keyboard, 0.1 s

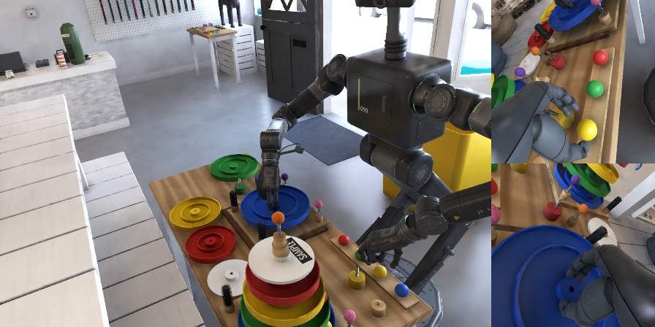R 24 771 1104, 0 100 0, -21 0 -98, 31, tips 15 24 124, 24 70 125, 6 71 125, -10 43 56, -22 42 51. L 299 783 794, 0 100 0, 90 0 -44, 47, tips 15 -16 124, 24 -77 126, 6 -78 125, -10 -40 66, -22 -39 60. Base. Camera 845, -5 48 88, 99 10 0

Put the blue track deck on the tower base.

R> f2 x15
